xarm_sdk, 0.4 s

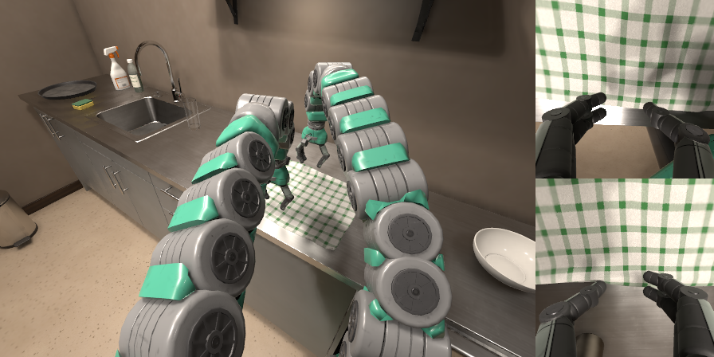R 707 -436 60, 0 0 -100, 80 60 0, 50, tips 0 -34 145, 12 33 147, -12 33 146. L 545 -223 60, 0 0 -100, -81 -59 0, 50, tips 0 34 146, 12 -33 147, -12 -33 147. Camera 31 -28 593, 74 -25 -63, -32 -95 0
right.set_servo_cartesian([706.7, -436.5, 60.2, -180.0, 0.1, 126.5])
right.set_gripper_position(337)
right.move_thumb(0.0, -34.1, 145.3)
right.move_index(11.5, 33.0, 146.6)
right.move_middle(-11.5, 33.1, 146.4)
left.set_servo_cartesian([545.0, -223.5, 60.0, -179.9, 0.3, -53.7])
left.set_gripper_position(336)
left.move_thumb(0.0, 34.0, 145.6)
left.move_index(11.5, -33.0, 146.8)
left.move_middle(-11.5, -32.8, 146.5)

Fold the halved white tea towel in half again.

right.set_servo_cartesian([706.3, -434.0, 22.6, -180.5, -0.1, 126.6])
right.set_gripper_position(338)
right.move_thumb(0.0, -34.8, 145.9)
right.move_index(11.5, 32.7, 146.6)
right.move_middle(-11.5, 32.8, 146.4)
left.set_servo_cartesian([550.3, -220.7, 22.2, -179.9, 0.3, -53.7])
left.set_gripper_position(334)
left.move_thumb(0.0, 34.2, 145.5)
left.move_index(11.5, -32.7, 146.7)
left.move_middle(-11.5, -32.7, 146.6)
